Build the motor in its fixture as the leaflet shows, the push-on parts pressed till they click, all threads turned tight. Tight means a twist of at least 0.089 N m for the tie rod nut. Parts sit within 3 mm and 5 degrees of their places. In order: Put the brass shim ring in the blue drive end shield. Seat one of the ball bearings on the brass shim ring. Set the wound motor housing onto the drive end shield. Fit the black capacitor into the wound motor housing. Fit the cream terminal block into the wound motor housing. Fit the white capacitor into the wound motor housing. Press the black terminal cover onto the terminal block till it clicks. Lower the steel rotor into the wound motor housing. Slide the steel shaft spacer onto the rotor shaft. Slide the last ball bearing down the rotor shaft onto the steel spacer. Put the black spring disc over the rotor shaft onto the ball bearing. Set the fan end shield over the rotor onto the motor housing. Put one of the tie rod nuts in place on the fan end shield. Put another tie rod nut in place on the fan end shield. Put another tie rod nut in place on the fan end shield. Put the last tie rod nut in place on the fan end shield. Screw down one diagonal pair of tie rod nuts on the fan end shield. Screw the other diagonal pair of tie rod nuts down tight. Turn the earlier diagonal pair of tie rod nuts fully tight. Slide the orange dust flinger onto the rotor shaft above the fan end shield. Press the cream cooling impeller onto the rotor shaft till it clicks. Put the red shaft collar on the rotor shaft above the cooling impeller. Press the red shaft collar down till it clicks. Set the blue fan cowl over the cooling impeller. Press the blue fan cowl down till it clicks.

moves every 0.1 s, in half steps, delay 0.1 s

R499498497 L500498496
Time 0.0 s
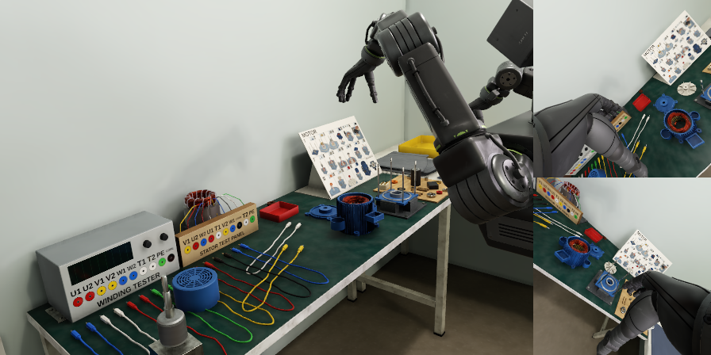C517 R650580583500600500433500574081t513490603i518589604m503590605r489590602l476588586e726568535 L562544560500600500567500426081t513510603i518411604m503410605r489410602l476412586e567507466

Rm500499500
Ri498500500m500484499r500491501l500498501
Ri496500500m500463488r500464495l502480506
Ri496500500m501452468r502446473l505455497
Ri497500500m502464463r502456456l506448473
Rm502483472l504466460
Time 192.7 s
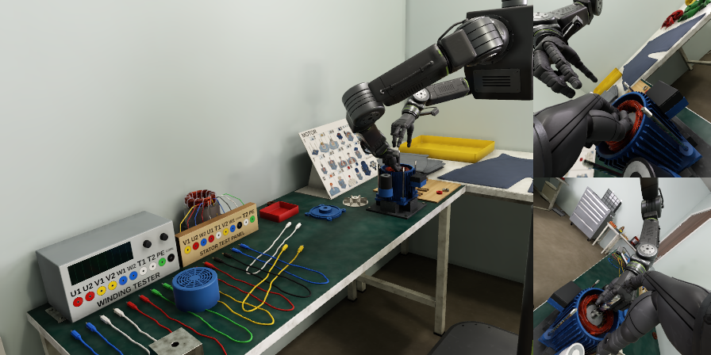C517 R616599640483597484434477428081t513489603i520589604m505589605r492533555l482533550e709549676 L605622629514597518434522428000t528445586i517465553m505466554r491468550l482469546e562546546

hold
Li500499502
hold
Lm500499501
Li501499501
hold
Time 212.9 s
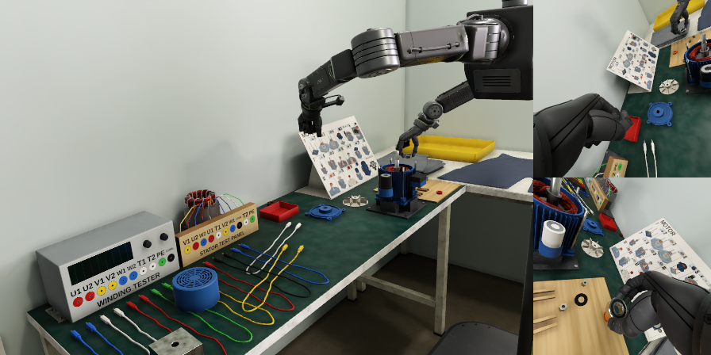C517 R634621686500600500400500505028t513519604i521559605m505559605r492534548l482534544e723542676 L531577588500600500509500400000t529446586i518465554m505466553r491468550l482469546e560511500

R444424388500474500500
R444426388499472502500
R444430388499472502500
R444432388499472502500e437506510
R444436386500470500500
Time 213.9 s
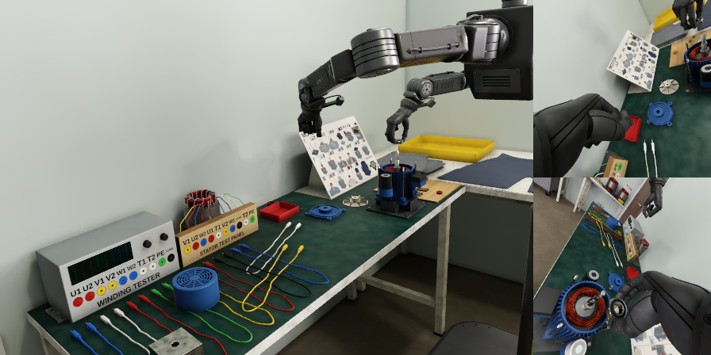C517 R611594639500600500406500465028t513519604i521559605m506559605r492534548l482534544e701546677 L531577588500600500509500400000t529446586i518465554m505466553r491468550l482469546e560511500

R494526475
hold
R501504498499498502500
R503500499
hold
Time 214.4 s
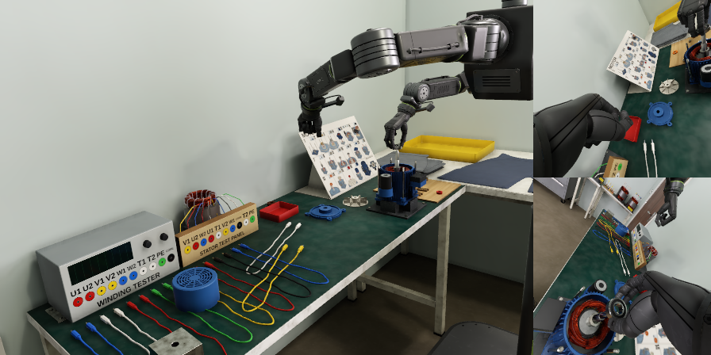C517 R608598633500600500410500457028t513519604i521559605m506559605r492534548l482534544e696549676 L531577588500600500509500400000t529446586i518465554m505466553r491468550l482469546e560511500

hold
hold
Rt504526491i497486496r500501499l500501499
hold
R504498502
hold
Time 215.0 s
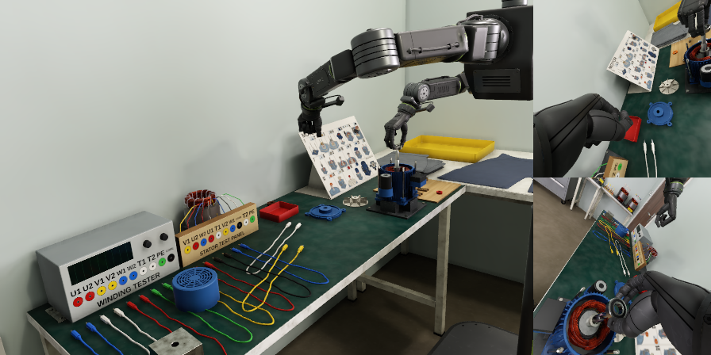C517 R608598632500600500410500457028t513519604i520559605m506559605r492534548l482534543e696549676 L531577588500600500509500400000t529446586i518465554m505466553r491468550l482469546e560511500

R504498502
Rt502526491r499501500
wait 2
R504504500499500497500
R506508501500500496500
R506514501
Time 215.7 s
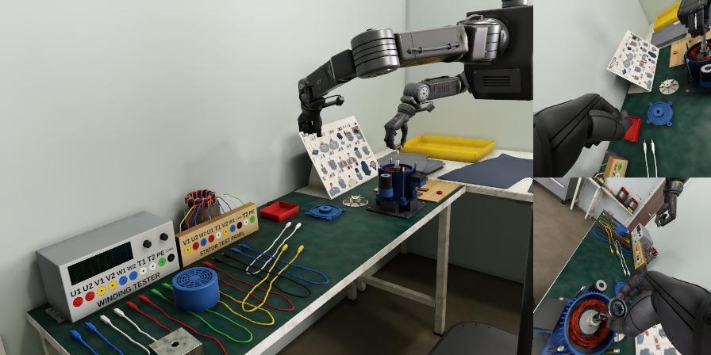C517 R609598633501600500410501457028t514519604i520559605m506559605r491536547l482535543e696549676 L531577588500600500509500400000t529446586i518465554m505466553r491468550l482469546e560511500

R504520500
R504534500
R503546499
R503546499t501526491m500489497
R503538499
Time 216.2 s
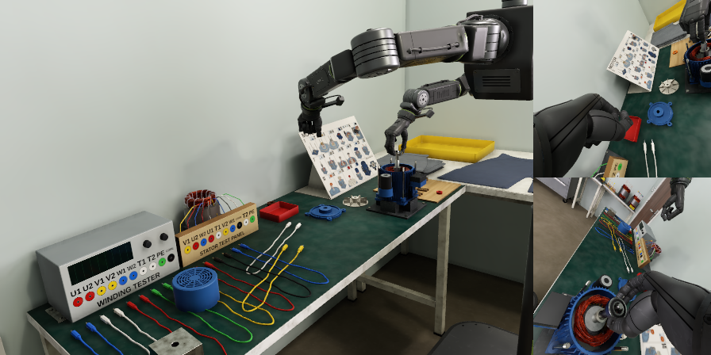C517 R609605633502600500410502457028t514519604i520559605m506559605r491536547l482535543e696551674 L531577588500600500509500400000t529446586i518465554m505466553r491468550l482469546e560511500

R504530500
R504524500
R504516500
hold
R504508502
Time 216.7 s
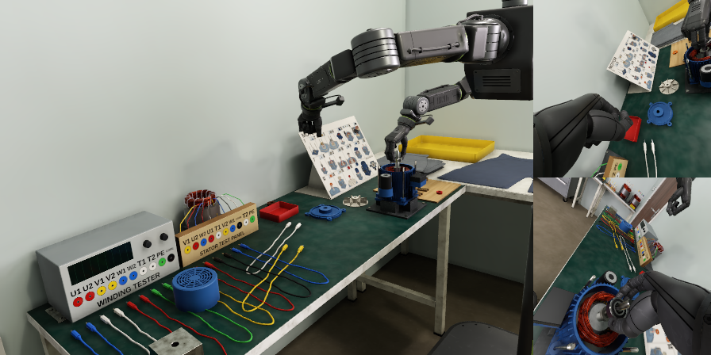C517 R609610633502600500410501457028t513519604i520560605m506559605r491536547l482535543e696553673 L531577588500600500509500400000t529446586i518465554m505466553r491468550l482469546e560511500

hold
hold
hold
Rt502519494i498489497m499491497
Rt501507499i499496499m500497499
Rt500499500i500501500m500501500
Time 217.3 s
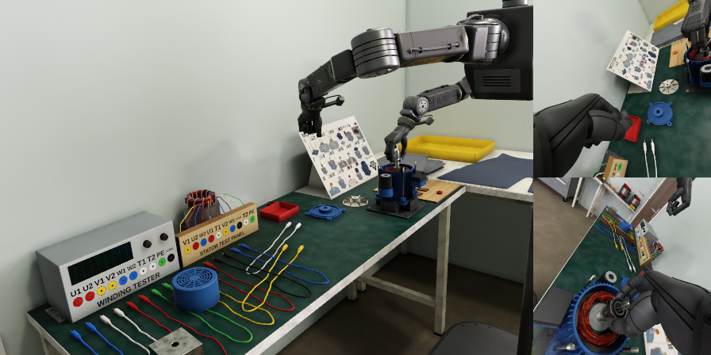C517 R609610633502600500410501457028t512519604i520560605m506559605r491536547l482535543e696553673 L531577588500600500509500400000t529446586i518465554m505466553r491468550l482469546e560511500

Rt500499500i500501500
Rt500499500i500502500m500502500
Rt500498500i500502500m500502500
Rt500494500i500505500m500506500r500500501l500500501
Rt500494500i500507500m500506500r500499504l501498502
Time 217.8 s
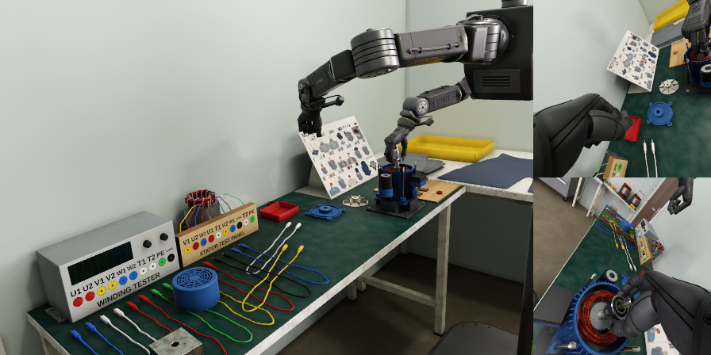C517 R609611633502600500410502457034t512516604i520564605m506563605r491536547l482535543e696553673 L531577588500600500509500400000t529446586i518465554m505466553r491468550l482469546e560511500

Rr500499503l500498504
Ri500501500r500499505l500499503
R503498499r500499504l500500502
R503488499r500499504l501500501
R503478499499500502500r500500502l501500501
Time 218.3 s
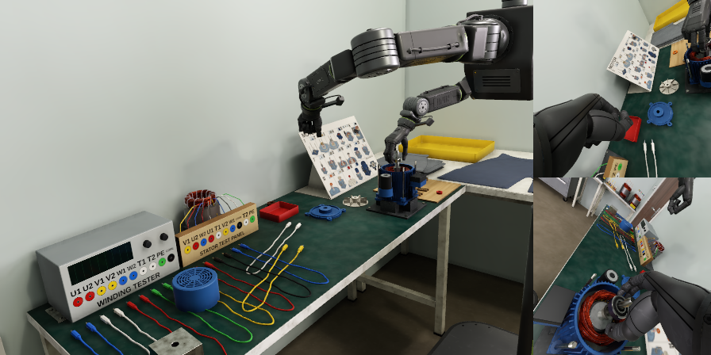C517 R609611633502600500410502457045t512511604i520568605m506568605r491534553l482533547e696553673 L531577588500600500509500400000t529446586i518465554m505466553r491468550l482469546e560511500

R503472499501500503500l500500501
R504472497501500503500r500500501l500500501
R504480497501500503500l500500501
R503488499l501500501
Rl501500501
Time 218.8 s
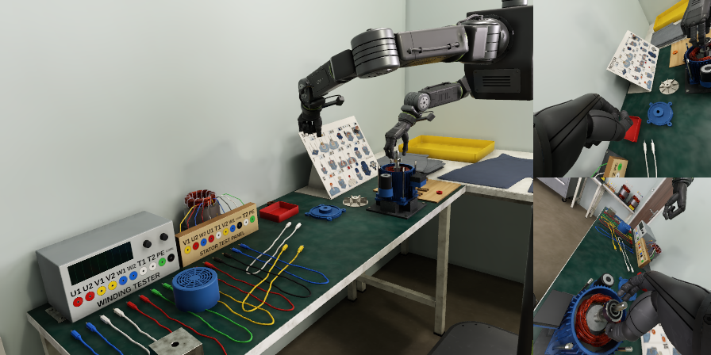C517 R609606633500600500410501457045t512511604i520568605m506568605r491534555l482533548e697552674 L531577588500600500509500400000t529446586i518465554m505466553r491468550l482469546e560511500

Rl500500501
Rl500500501
Rl500500501
Rt500506500i500494500m499494500
Rt500511500i500489500m499489500
Rt500512500i500488500m500488500
Rt501504500i499498500m500497499
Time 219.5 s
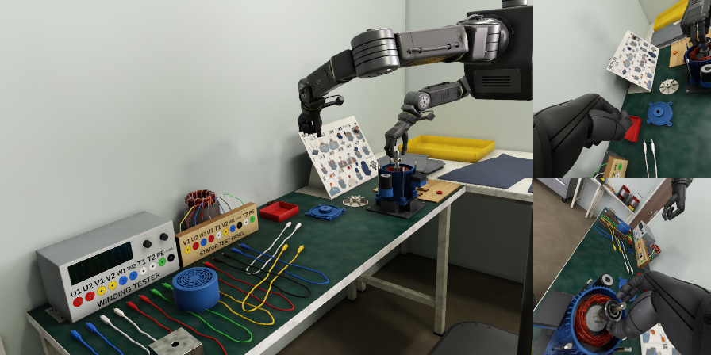C517 R609606633500600500410500457031t512518604i520560605m505561606r491534556l482533550e697552674 L531577588500600500509500400000t529446586i518465554m505466553r491468550l482469546e560511500

Rt502523493i498489497m500489496r500500498l500500499
Rt500501500i500497500m500497500r501500500l501500500
Rt500500501
Rt501510497i500495499m500495499r500501500
Rt505534481i497482492m499483491r500500498l500500498
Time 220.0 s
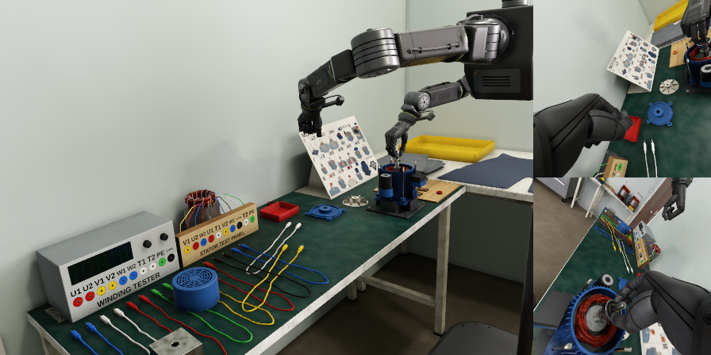C517 R609606633500600500410500457015t513526604i520554605m505554605r492534555l483533550e697552674 L531577588500600500509500400000t529446586i518465554m505466553r491468550l482469546e560511500

Rt500497501i500501501m500501501r499500500l500500501
R501502498t499489503i501504501m500506502l500500501
R503506499t499487504m501509504
R503512499t499492502m500504502
R503512499t500499500m500501500
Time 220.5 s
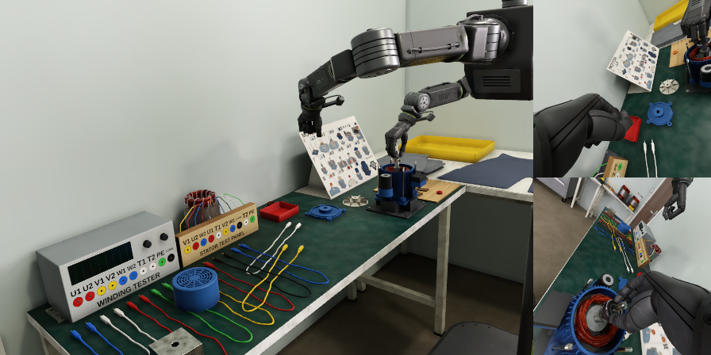C517 R609606633500600500410500457018t513524605i520554605m505555606r491534555l482533550e697552674 L531577588500600500509500400000t529446586i518465554m505466553r491468550l482469546e560511500

R503512499i500499500m500499499
R504514500t500502499
R504516502t500503500m500499500
R504518502t500504499m500499500
R504520502t501509498i500497499m500497499r500500499l500500499
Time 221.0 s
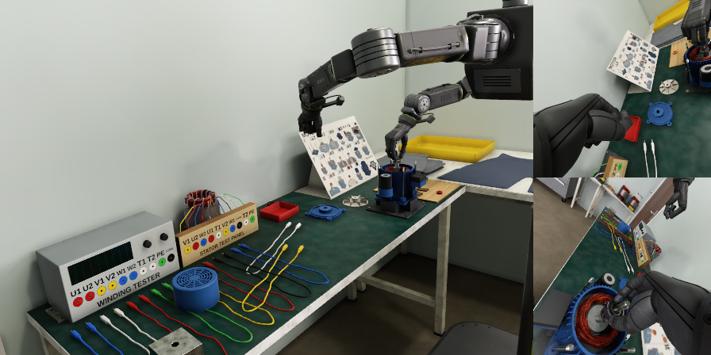C517 R609608632500600500410500457019t512523605i520554605m505555605r491534555l482533550e697553673 L531577588500600500509500400000t529446586i518465554m505466553r491468550l482469546e560511500

R506524501r500500498l500500498
R505528503
R505532503
R505534503r500501499
R505538503i499497500
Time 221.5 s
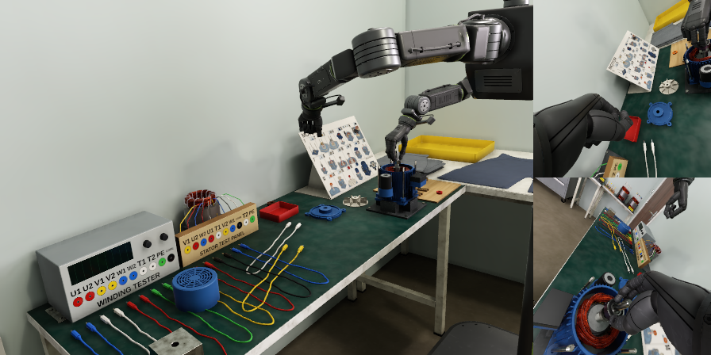C517 R609609632499600500410499457018t512523604i520554604m505553604r491534554l482533548e697553673 L531577588500600500509500400000t529446586i518465554m505466553r491468550l482469546e560511500

R505538503
R505532503t501509498i499496500m500499500
R508532502t501510498m500498500l500500499
R507534504t501512497i499495499r500500499
R507534504
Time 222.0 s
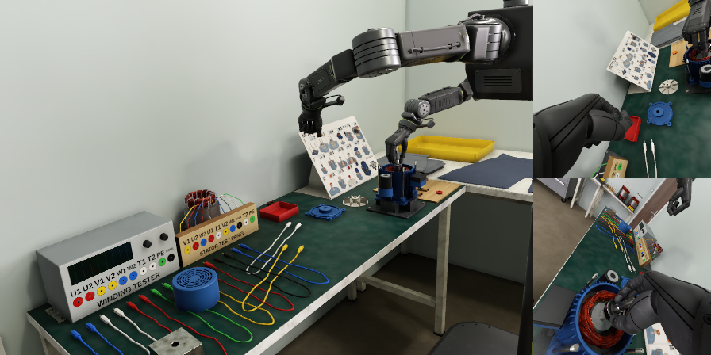C517 R609612632499600500410499457016t512525604i520554605m505552604r491534553l482533548e697554672 L531577588500600500509500400000t529446586i518465554m505466553r491468550l482469546e560511500

Rt502512497i499494499m500497499r500500499l501501499
R507528504t502513496r500500499
Rt502515496i499493499m500497499r500500498l500501498
Rt502516495m499496499
Rt503517494i499492498r500500498l500500498
Rt502515495i499493499r500501498l500501498
Rt502512496i499495499m500498499
Rt502510497i500496500m500499500r500501498
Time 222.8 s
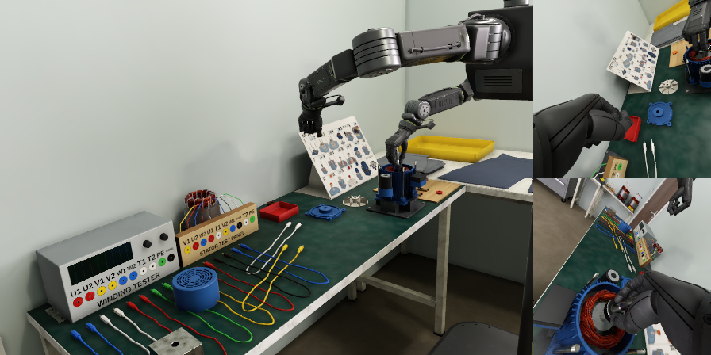C517 R609613632499600499410498457013t512526604i519553604m505550604r492535549l482534544e697555672 L531577588500600500509500400000t529446586i518465554m505466553r491468550l482469546e560511500

Rt502509498i500497500m501500500l500500499
hold
R507530504r500501499
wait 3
Rt501508498
Ri500498500m500501500
hold
Rt502509498m499500500
Rt502513496i499495499m500498499
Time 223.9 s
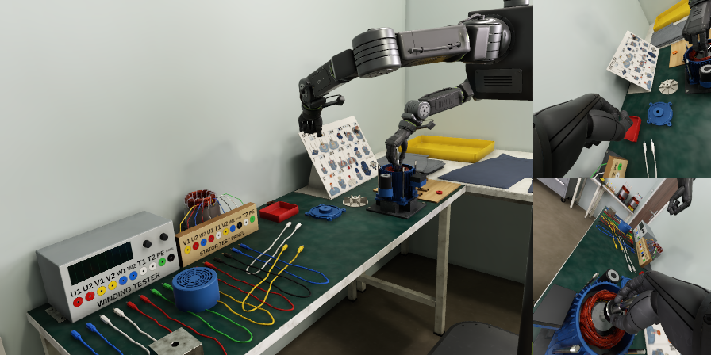C517 R609613632499600500410499457014t512525604i520552604m505551603r492536547l481535543e697555672 L531577588500600500509500400000t529446586i518465554m505466553r491468550l482469546e560511500

R507530504t503519493i499492498m500495498
Rt503521492m500494498
Rt503523491i498491498m499493497
Rm499493498
R507520504t503521492i499494499m500494498
R507500504t503512496i500499501m501500500r500498502l501500501
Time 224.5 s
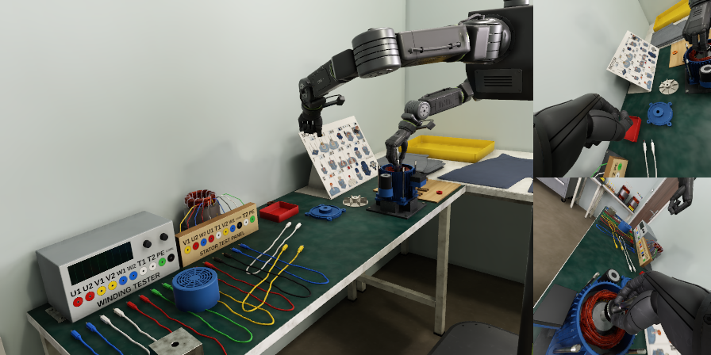C517 R609613632499600500410499457012t511526604i519550603m504550603r492536547l481535543e697555672 L531577588500600500509500400000t529446586i518465554m505466553r491468550l482469546e560511500

R506474505t502500500i500505502m501506502r500498506l501499504
R505444503t501494501i500508502m500508502r500498507l501497505e500472518
R504424500t501491501i500507501m500508501l500499505
R505424498t500493501m500504501r500500503
R504442497i500501500r500500502l500500502
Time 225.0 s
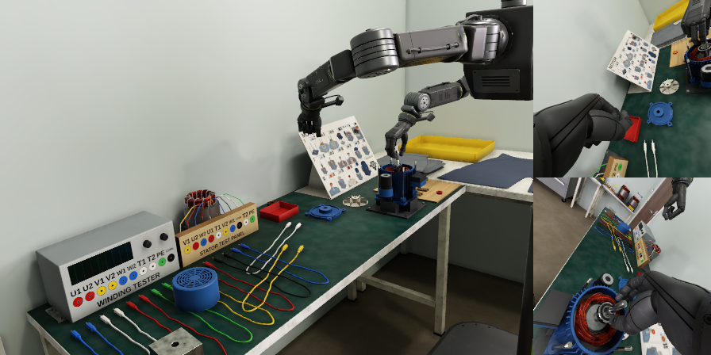C517 R609604633500600500410500457024t513522604i520558605m505558605r492534554l482533548e697552674 L531577588500600500509500400000t529446586i518465554m505466553r491468550l482469546e560511500

R503466499
hold
hold
hold
hold
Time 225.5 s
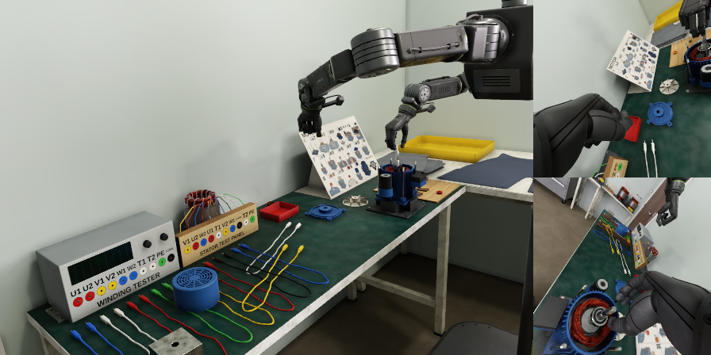C517 R609599633500600500410500457026t513520605i520559605m505559605r492534556l482532550e697549676 L531577588500600500509500400000t529446586i518465554m505466553r491468550l482469546e560511500

hold
Rt500498500i500504501m500497498
Rt500489501i499513502m499487490
Rt500478501i496523501m499478474
Rt500473499i495525498m500481465
Rt500479497i494518496m501493471
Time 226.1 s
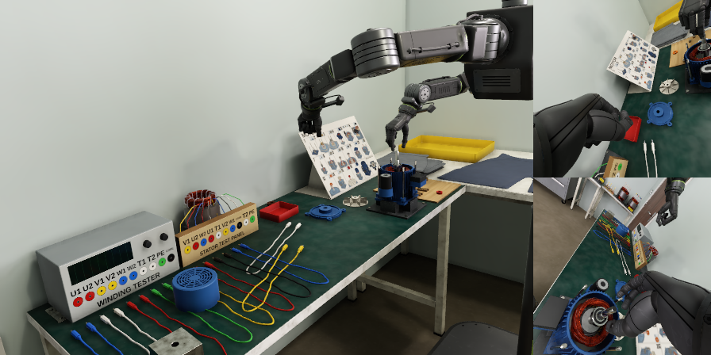C517 R609599633500600500410500457036t512510606i519571607m504545594r492534556l482532550e697549676 L531577588500600500509500400000t529446586i518465554m505466553r491468550l482469546e560511500

Rm501499482
Ri498503499
hold
hold
R504494529496510500500t500507502i500498501m500500499
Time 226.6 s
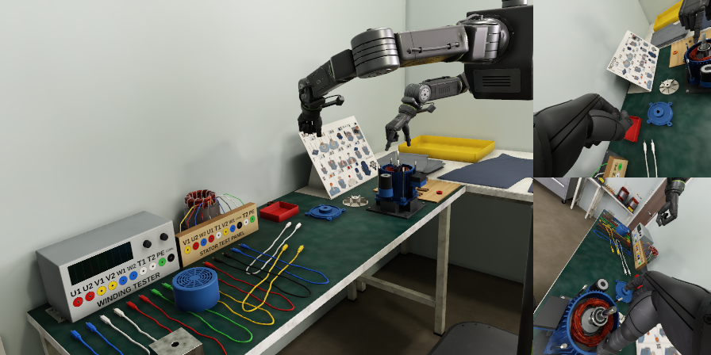C517 R609599633500600500410500457061t512489603i513589604m505536563r492534556l482532550e697549676 L531577588500600500509500400000t529446586i518465554m505466553r491468550l482469546e560511500

R509492560491518500500t500511499i500493502
R521504590485526499500t500514494i500489497
R533524605480530499500t501513488i500489494
R543552608479532498500t501510488i500488487
R547572603479532498500t500504493i500491489
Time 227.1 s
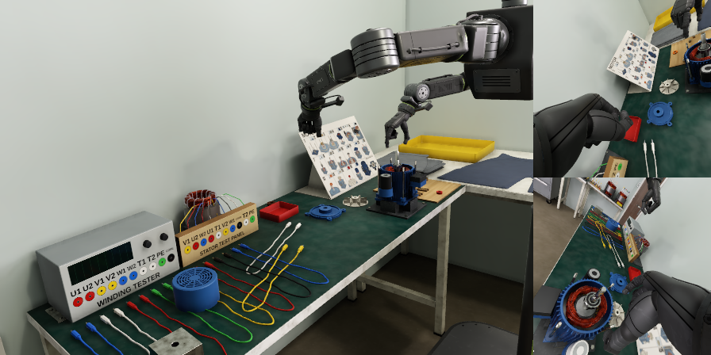C517 R612599645501600493405498469040t513504598i513577603m505537562r492534556l482532550e704546677 L531577588500600500509500400000t529446586i518465554m505466553r491468550l482469546e560511500

R546590593481530497500t500503496i500497494
R540600586484528497500t499500500i500501500
R537610578486526497500t500509498i501493499m500500499r500500499l500500499
R536616571486524497500t500501500i500498499m499500500r499500500l501500500
R534620563487522496500t501508498i501491496m500500499r500500499
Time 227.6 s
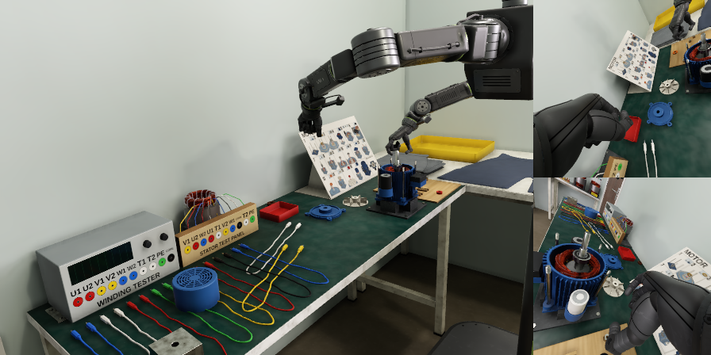C517 R620618664500598478401497490030t513511591i513569593m505537562r492534555l482532550e712549675 L531577588500600500509500400000t529446586i518465554m505466553r491468550l482469546e560511500

R531620555488520497500t500497500i500503499m500500501r500500501l500500501
R525610541491516496500t500497500
R518594527495512497500i499505501
R510560512
R505530503
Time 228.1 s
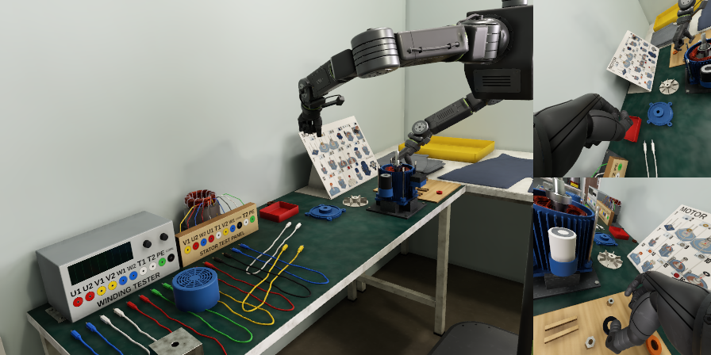C517 R626642676499595469400500504028t513512591i513568591m505536563r492534556l482532550e707560668 L531577588500600500509500400000t529446586i518465554m505466553r491468550l482469546e560511500

hold
R501502498500500500500
hold
R501498498
hold
hold
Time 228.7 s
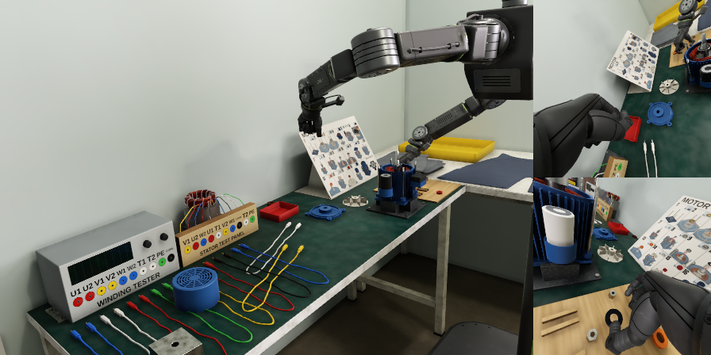C517 R626646676499595469400500505029t513511591i513568591m505537563r492534556l482532550e705562666 L531577588500600500509500400000t529446586i518465554m505466553r491468550l482469546e560511500

hold
hold
R501498498
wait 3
R500518500
R497536501
R498548499
R498546499
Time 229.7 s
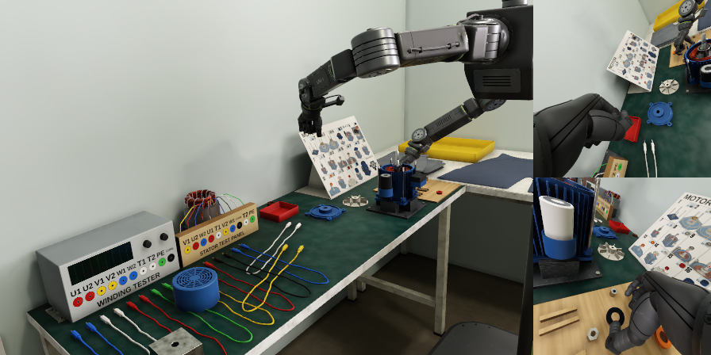C517 R625649676499595469400500505029t513511591i513568591m505537563r492534556l482532550e704564664 L531577588500600500509500400000t529446586i518465554m505466553r491468550l482469546e560511500

R501540498
R503532499
R503520499
hold
hold
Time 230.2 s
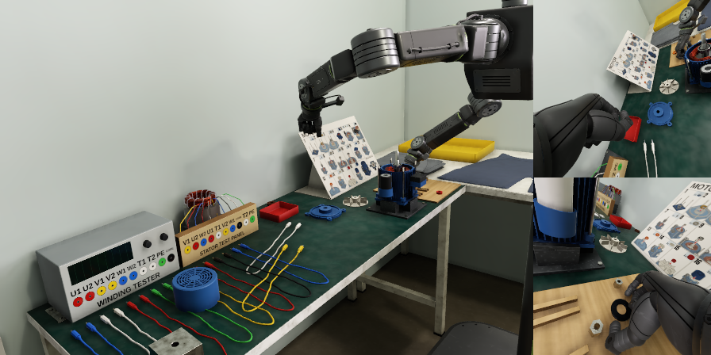C517 R625656676498595469400500505029t514511591i513568591m505537563r492534556l482532550e697568659 L531577588500600500509500400000t529446586i518465554m505466553r491468550l482469546e560511500

hold
Rt499500500
hold
hold
Rt500505500i501495500
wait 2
Ri500495500
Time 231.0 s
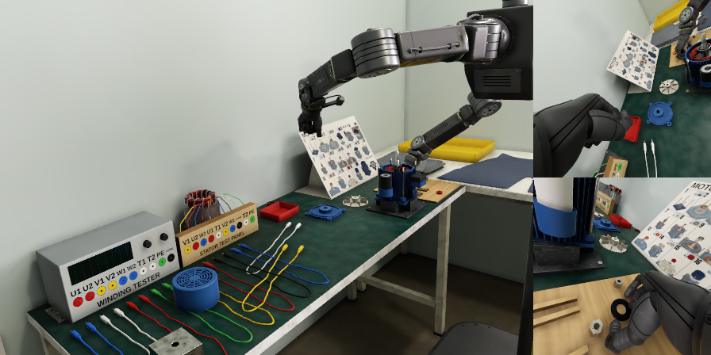C517 R625656676499595469400500505026t514513590i514565591m505537563r492534556l482532550e697568659 L531577588500600500509500400000t529446586i518465554m505466553r491468550l482469546e560511500

Rt499503500i500495500
Ri500495500
Rt500502500i501495500
Rt500503500i500495500
Rt500502500i500498500
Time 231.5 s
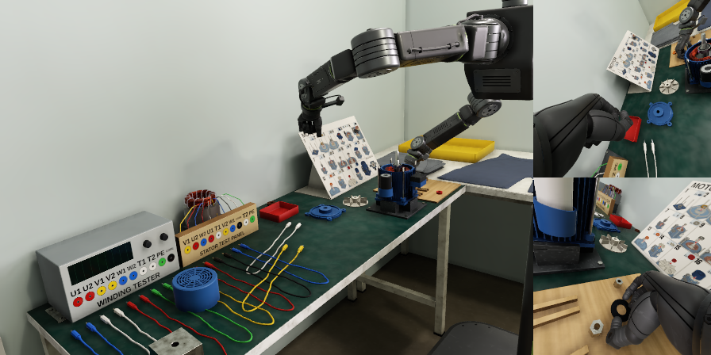C517 R625656676499595469400500505019t514516590i514558591m505537563r492534556l482532550e697568659 L531577588500600500509500400000t529446586i518465554m505466553r491468550l482469546e560511500

Rm500500499r500500499l501500499
R503502499t500503499i501496498m500500497r500500497l501500498
hold
R503496499t500504499i501494498m500500497l501500498
R501488498m500500497r500500498l500500498
